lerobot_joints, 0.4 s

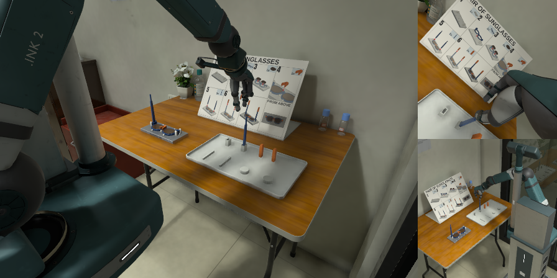R joints -91 26 99 16 0, 40 616 168, 0 4 -100, -1 100 4, 13, tips 15 27 125, 15 66 126, 7 44 74. Torso joints 516. Base. Camera 411 -2 433, -56 68 -48, 78 63 -2
{"j1.pos": -90.6, "j2.pos": 25.5, "j3.pos": 98.7, "j4.pos": 16.4, "j5.pos": 0.1, "grip.pos": 13, "thumb_x.pos": 15.2, "thumb_y.pos": 27.3, "thumb_z.pos": 124.7, "index_x.pos": 15.0, "index_y.pos": 66.3, "index_z.pos": 125.7, "middle_x.pos": 6.5, "middle_y.pos": 43.7, "middle_z.pos": 73.9, "t1.pos": 515.9, "forward.pos": 0.0, "left.pos": 0.0, "turn_left.pos": 0.0}

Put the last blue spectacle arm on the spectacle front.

{"j1.pos": -90.6, "j2.pos": 25.5, "j3.pos": 98.7, "j4.pos": 16.4, "j5.pos": 0.1, "grip.pos": 13, "thumb_x.pos": 15.3, "thumb_y.pos": 27.3, "thumb_z.pos": 124.7, "index_x.pos": 14.8, "index_y.pos": 66.0, "index_z.pos": 125.6, "middle_x.pos": 6.5, "middle_y.pos": 43.3, "middle_z.pos": 73.8, "t1.pos": 515.9, "forward.pos": 17.8, "left.pos": 0.0, "turn_left.pos": -0.1}
